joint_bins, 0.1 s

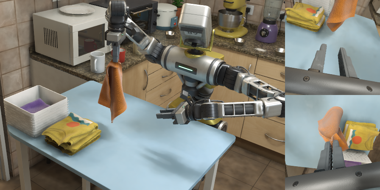R joints 137 23 -107 68 -51 109 -69, 447 -144 348, 0 0 -100, 91 41 -1, 4. L joints 101 65 -104 116 -29 34 -65, 422 86 168, 15 -92 -37, -99 -17 2, 26. Torso joints 396. Base. Camera 1507 774 906, -72 -52 -46, -61 79 6

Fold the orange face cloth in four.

126 126 130 127 127 128 116 8 125 127 130 127 131 128 124 59 128 128 128 128
